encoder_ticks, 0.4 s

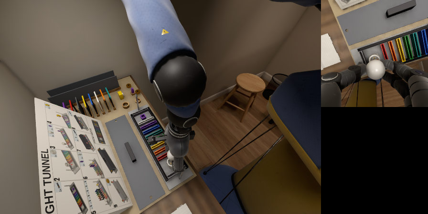R joints 96 30 -115 137 -71 -13 -76, 472 -101 131, 1 0 -100, -1 -100 0, 34, tips 0 -28 176, 15 28 178, -15 28 178. Torso joints 840. Base. Camera 549 94 663, -9 -62 -78, -99 13 1
3144,2387,738,3608,1242,1902,1187,34,0,-28,176,15,28,178,-15,28,178,840,0,0,2048

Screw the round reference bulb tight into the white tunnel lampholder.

3140,2386,738,3603,1244,1900,1184,19,0,-12,171,15,16,175,-15,15,174,840,0,0,2048
